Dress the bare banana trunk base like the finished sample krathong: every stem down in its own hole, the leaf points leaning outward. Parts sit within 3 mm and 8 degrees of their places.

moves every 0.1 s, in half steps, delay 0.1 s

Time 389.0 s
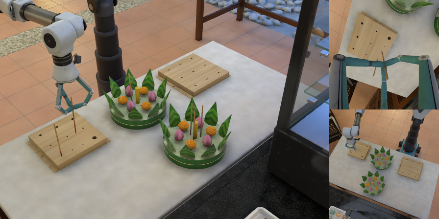C538 R426714527501600496563496422000t500495666i507503667m495503667e361640597

R584424586500520500500
R590438590500522500500
R595452594499526498500
R596472596499526498500i492497496e533498489
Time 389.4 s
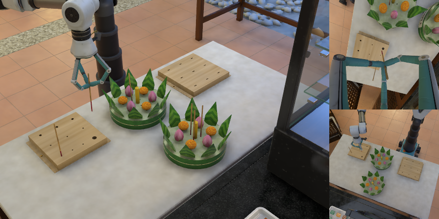C538 R441702542501600494552495415000t500495666i507503667m495503667e363638596

R596490598499528498500e535502490
R596506598501526498500e543508488
R594522598501526498500e547518489
R592538595499524498500e551524490
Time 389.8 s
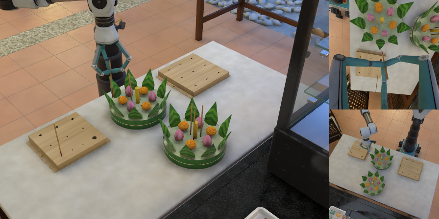C538 R458703558501600493537493407000t500495666i507503667m494503667e371639594

R591552593499524498500
R584566586499520498500
R575578575499518498500
R557580559501512498500
